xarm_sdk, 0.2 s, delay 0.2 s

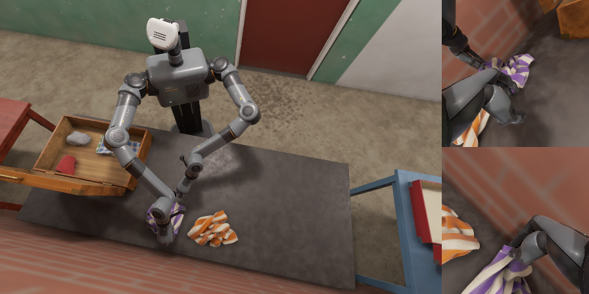R 780 -229 885, 0 1 -100, 96 -28 0, 0, tips 16 36 124, 24 51 125, 6 54 124, -13 48 121. L 561 -121 852, 0 0 -100, -65 76 0, 45, tips 17 -16 124, 26 -78 125, 6 -78 124, -15 -78 121. Base. Camera 837 -26 1999, -37 13 -92, 28 96 3
right.set_servo_cartesian([779.9, -229.2, 885.4, -179.9, -0.3, 73.7])
right.set_gripper_position(1)
right.move_thumb(16.1, 36.0, 123.5)
right.move_index(23.8, 51.0, 125.1)
right.move_middle(5.6, 54.3, 124.5)
right.move_ring(-12.7, 48.2, 121.4)
left.set_servo_cartesian([560.7, -120.7, 851.6, 179.9, -0.2, -139.2])
left.set_gripper_position(401)
left.move_thumb(16.9, -15.8, 123.8)
left.move_index(26.3, -77.6, 125.0)
left.move_middle(5.6, -77.6, 124.3)
left.move_ring(-15.3, -77.6, 121.1)
base.move(0.0, 0.0, 0.0)

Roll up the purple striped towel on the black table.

right.set_servo_cartesian([775.3, -210.6, 885.5, -179.9, -0.3, 75.2])
right.set_gripper_position(0)
right.move_thumb(23.2, 77.0, 101.2)
right.move_index(21.8, 24.7, 111.1)
right.move_middle(5.6, 42.1, 117.9)
right.move_ring(-12.2, 48.0, 120.9)
left.set_servo_cartesian([553.0, -107.3, 851.4, 179.9, -0.3, -137.8])
left.move_thumb(17.0, -15.6, 123.8)
left.move_index(26.1, -77.0, 124.9)
left.move_ring(-15.5, -77.8, 121.1)
base.move(9.1, -0.2, -2.5)
